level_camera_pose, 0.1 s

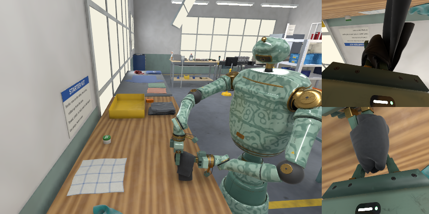R 104 598 770, -1 100 -8, -10 -8 -99, 51. L 137 589 770, -99 -2 11, -10 -30 -95, 9. Base. Camera 1518, 1 36 93, 100 -2 0
R526650442499600492490492401051 L534647443401498511490470405009 B500500500

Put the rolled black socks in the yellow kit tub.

L535647442401498511490470405009
